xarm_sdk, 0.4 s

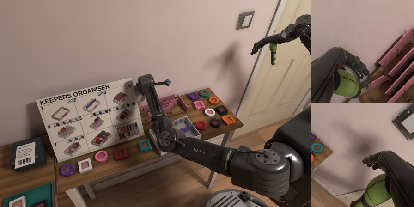R 450 -333 1077, 0 0 -100, 100 0 0, 96, tips 15 -12 123, 21 106 124, 4 106 125, -13 107 122, -28 104 102. L 694 200 874, 1 0 -100, -90 44 -1, 8, tips 15 -36 124, 23 -58 125, 6 -59 125, -10 -40 66, -22 -39 60. Base. Camera -24 613 1621, 61 -39 -69, -54 -84 -1
right.set_servo_cartesian([450.4, -333.2, 1077.3, -179.9, -0.1, 90.0])
right.set_gripper_position(850)
right.move_thumb(14.9, -11.9, 123.1)
right.move_index(21.1, 105.6, 124.2)
right.move_middle(3.9, 106.2, 125.3)
right.move_ring(-12.6, 106.7, 121.6)
right.move_little(-28.2, 104.3, 102.2)
left.set_servo_cartesian([693.8, 200.5, 873.6, -179.6, -0.1, -116.2])
left.set_gripper_position(68)
left.move_thumb(15.3, -35.6, 123.9)
left.move_index(23.4, -58.1, 125.2)
left.move_middle(6.2, -58.5, 125.1)
left.move_ring(-10.1, -40.3, 65.9)
left.move_little(-21.7, -39.1, 59.6)
base.move(0.0, 0.0, 0.0)

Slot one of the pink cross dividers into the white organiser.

right.set_servo_cartesian([450.2, -333.1, 1077.3, -180.0, 0.0, 90.0])
left.set_servo_cartesian([694.6, 201.6, 869.5, -178.4, 0.3, -116.2])
left.move_thumb(15.4, -35.4, 124.0)
left.move_index(23.4, -58.3, 125.3)
left.move_middle(6.2, -58.7, 125.2)
left.move_ring(-10.3, -40.2, 66.3)
left.move_little(-21.4, -39.2, 59.3)
base.move(0.0, -0.1, 0.0)
